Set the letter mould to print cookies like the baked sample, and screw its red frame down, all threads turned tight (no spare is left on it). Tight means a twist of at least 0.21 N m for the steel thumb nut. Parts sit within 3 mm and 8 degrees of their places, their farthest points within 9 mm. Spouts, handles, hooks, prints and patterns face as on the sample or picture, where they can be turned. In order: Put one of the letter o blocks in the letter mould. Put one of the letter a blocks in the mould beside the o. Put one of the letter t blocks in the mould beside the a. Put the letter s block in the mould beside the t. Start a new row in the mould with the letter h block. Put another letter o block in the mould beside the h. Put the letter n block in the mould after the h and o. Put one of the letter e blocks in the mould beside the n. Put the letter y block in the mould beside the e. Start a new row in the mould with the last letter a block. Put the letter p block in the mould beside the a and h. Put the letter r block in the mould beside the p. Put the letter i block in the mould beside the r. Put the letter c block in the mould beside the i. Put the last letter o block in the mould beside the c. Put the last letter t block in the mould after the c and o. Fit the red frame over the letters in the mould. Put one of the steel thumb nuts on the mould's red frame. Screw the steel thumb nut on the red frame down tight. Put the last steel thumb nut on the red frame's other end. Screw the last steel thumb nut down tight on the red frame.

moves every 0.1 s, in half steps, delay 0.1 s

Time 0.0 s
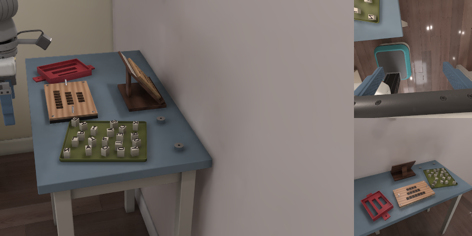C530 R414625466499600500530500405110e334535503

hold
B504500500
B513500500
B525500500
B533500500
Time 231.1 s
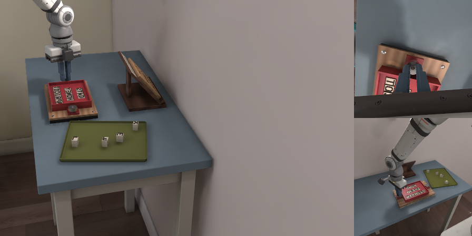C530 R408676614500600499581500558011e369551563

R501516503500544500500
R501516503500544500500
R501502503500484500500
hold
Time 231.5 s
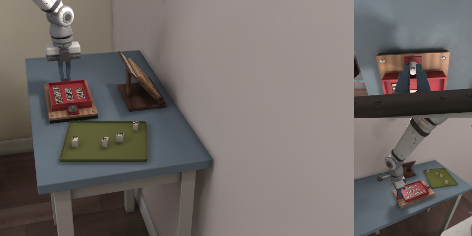C530 R408676614500600499594500535011e369551563

hold
hold
hold
R500496500
R500492500500500500520
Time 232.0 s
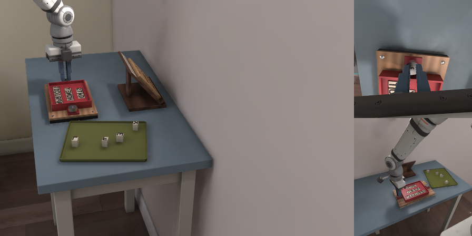C530 R408676615500600499588500548011e369551563

R498492499500498500500
R498494499500494500500
R497498501500490500500
R496500505500490500500
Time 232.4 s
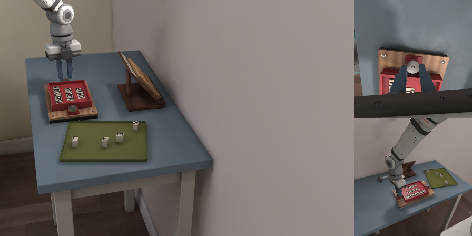C530 R408674615500600499586501551026e368550562

R496500505
hold
hold
hold
R500502500500504500500
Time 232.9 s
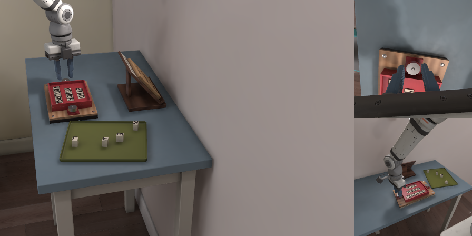C530 R407674615500600499584501554031e368550563

R500506500500508500500
R500510500
R500512500
R500512500
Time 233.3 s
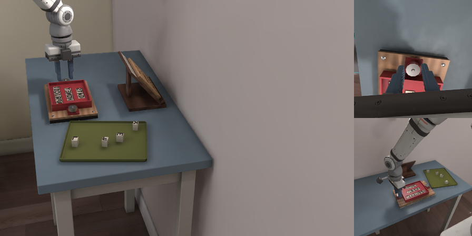C530 R407676615500600499586501551031e368551563

R501510498
R501506498
R500502500
hold
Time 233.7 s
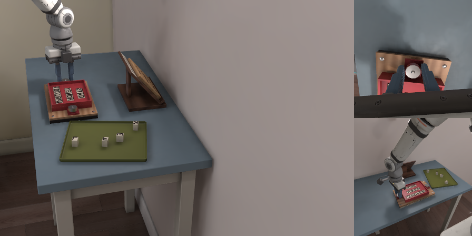C530 R407678615500600499586501551031e369551564

R500500500500502500481
hold
hold
hold
hold
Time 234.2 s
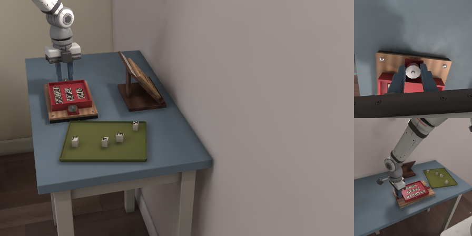C530 R407678615500600499587501550027e369551564

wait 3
R500500500500504500500
R500500500500508500500
R500500500500510500500
R500500500500510500500
R500500500500508500500
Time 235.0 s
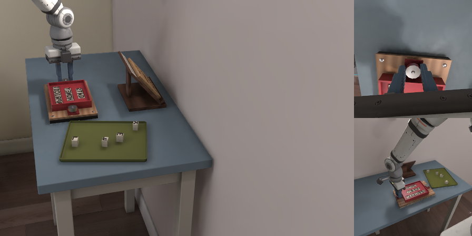C530 R407678615500600499588501547027e369551564

hold
hold
R500500500500502500510
R500500500500502500504
hold
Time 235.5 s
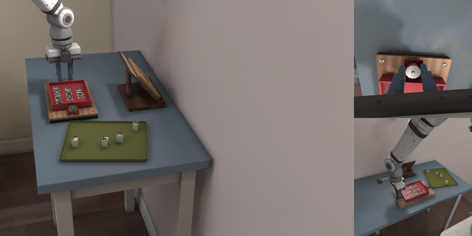C530 R407678615500600499589501545029e369551564

hold
hold
hold
R500492500
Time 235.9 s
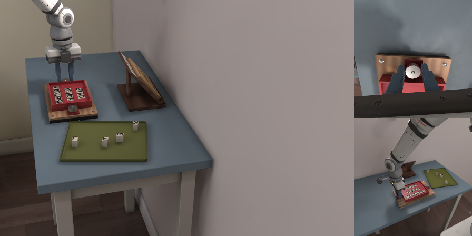C530 R408678615500600499590501544031e369551564

R500480500
R500462500
R500442500
R507426504500500500505
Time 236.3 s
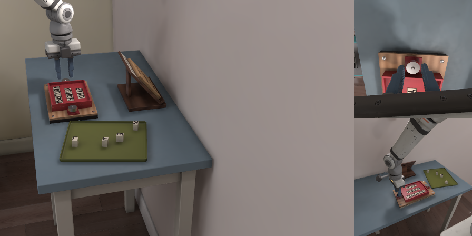C530 R408674615500600499590501544031e368550562

R517418512
R531418520
R543422528
R544436527
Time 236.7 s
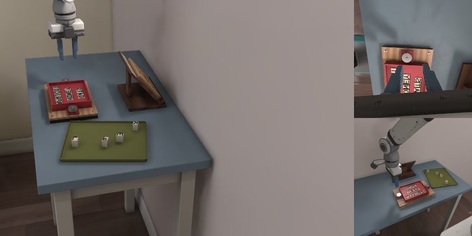C530 R412655619500600499590501544036e364546557

R533454521
R517472512
R507488504
hold
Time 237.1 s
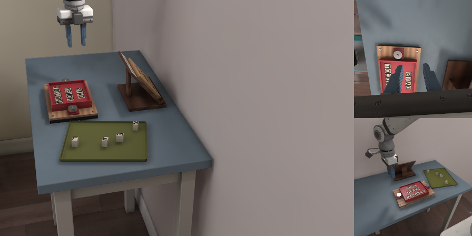C530 R418646622500600499590501544036e366547558

hold
hold
hold
hold
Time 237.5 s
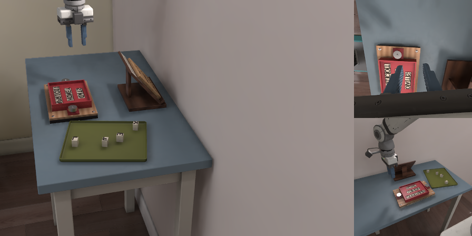C530 R419646622500600499590501544036e366547558

hold
hold
hold
hold
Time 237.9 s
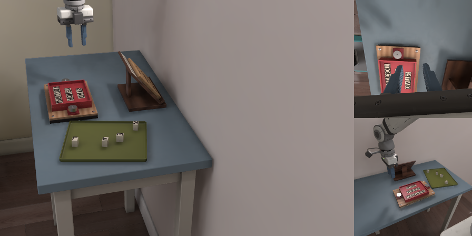C530 R419646622500600499590501544036e366547558

done
